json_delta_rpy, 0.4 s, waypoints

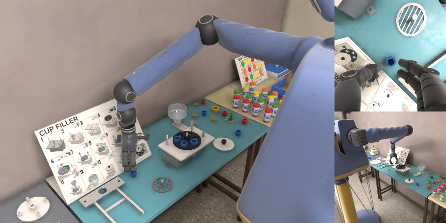R 731 106 71, 0 -1 -100, -70 71 0, 39, tips 0 -32 176, 15 30 178, -15 30 178. Base. Camera -128 696 961, 62 -59 -52, -69 -72 -1

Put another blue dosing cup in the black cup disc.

{"arm": {"position": {"x": -0.5, "y": -1.1, "z": -10.1}, "rotation": {"roll": 0.3, "pitch": -0.2, "yaw": 0.0}, "grip": 0.22, "thumb": {"thumb_x": 0.0, "thumb_y": 5.0, "thumb_z": -1.0}, "index": {"index_x": 0.0, "index_y": -4.0, "index_z": -1.0}, "middle": {"middle_x": 0.0, "middle_y": -3.0, "middle_z": 0.0}}}
